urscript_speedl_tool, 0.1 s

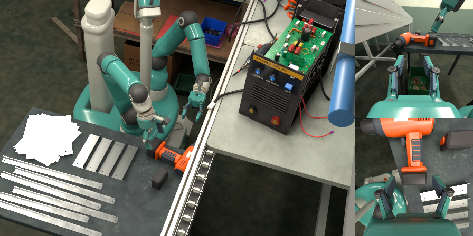R 8 1582 1301, 30 94 -16, -49 0 -87, 85. L 156 1632 1479, -27 0 -96, -96 0 27, 48. Camera 2342, 4 74 67, 100 -6 0

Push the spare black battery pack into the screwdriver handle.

speedl(in_tool([0.000, 0.000, 0.000, 0.00, 0.00, 0.00]), a=5) # right
rq_move(137) # right
speedl(in_tool([0.000, 0.000, 0.000, 0.00, 0.00, 0.00]), a=5) # left
rq_move(127) # left
